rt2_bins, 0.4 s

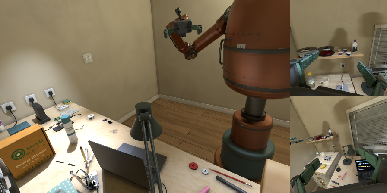R 445 -3 1381, 33 93 -18, 94 -34 -2, 138. L 151 632 1444, 75 66 -7, 61 -73 -29, 138. Camera 689 743 1430, -5 -91 -42, -99 10 -11

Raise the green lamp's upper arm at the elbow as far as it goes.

0 174 178 106 106 135 127 0 128 128 128 128 128 128 0
